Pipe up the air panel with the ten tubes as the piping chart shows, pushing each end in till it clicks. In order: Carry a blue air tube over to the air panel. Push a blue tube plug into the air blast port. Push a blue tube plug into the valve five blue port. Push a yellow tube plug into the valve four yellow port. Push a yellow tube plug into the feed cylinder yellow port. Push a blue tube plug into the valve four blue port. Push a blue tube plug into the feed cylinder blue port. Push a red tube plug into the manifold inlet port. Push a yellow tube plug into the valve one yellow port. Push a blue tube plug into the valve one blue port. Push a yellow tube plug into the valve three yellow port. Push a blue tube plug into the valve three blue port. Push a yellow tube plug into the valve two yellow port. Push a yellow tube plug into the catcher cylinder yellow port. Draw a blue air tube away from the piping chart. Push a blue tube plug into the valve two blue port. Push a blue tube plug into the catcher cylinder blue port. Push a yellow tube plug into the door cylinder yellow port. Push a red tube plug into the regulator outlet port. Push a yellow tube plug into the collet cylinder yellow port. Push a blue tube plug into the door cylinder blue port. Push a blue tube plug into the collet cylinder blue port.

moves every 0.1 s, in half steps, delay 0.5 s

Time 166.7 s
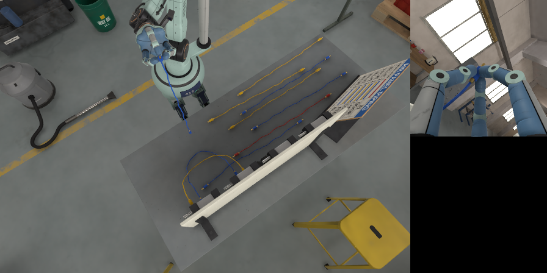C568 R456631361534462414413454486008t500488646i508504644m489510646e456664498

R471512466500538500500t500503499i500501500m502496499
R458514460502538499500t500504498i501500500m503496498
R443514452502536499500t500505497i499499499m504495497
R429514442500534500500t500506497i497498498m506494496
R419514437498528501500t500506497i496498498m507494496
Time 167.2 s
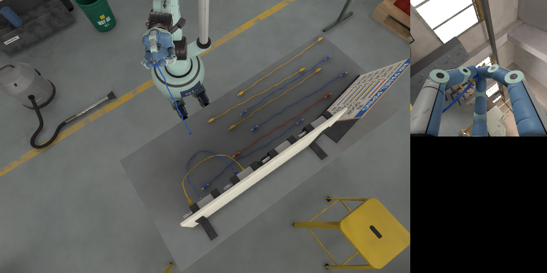C568 R454632357507461408412454512006t500489645i507504644m490511646e445663500

R413514439500520500500t500507496
R409512445500514500500m507493496
R407510448498510501500
R407512448498506501500
R407514448500504500500
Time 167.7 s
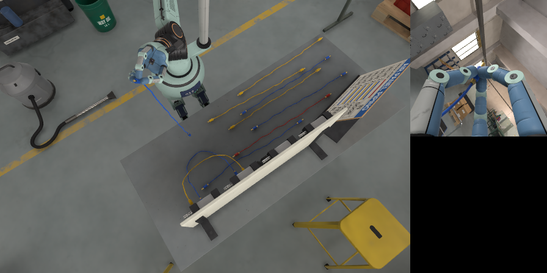C568 R441636345478463410420454539006t500489644i506503643m490511646e443660487

R409514453
R413512458t500507497i498498499
R427510466500498500500
R441508472
R465504485t500504498i502500501m504494498
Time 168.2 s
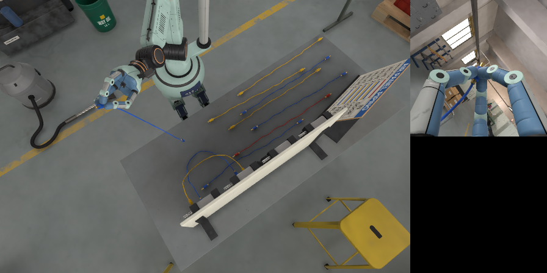C568 R417639330468462413425454548005t500490644i506503643m491511646e448660470

R487502494
hold
Ri498500499m504494497
Rt500501499i500501500m501495498
Rt500501500i501501501
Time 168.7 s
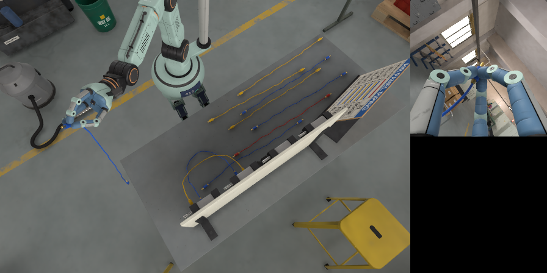C568 R395642319468463413425453548005t500490644i506503643m491511646e445662455

Ri501501501
Rm501496499
Rm502497499
R501500502
R512508511
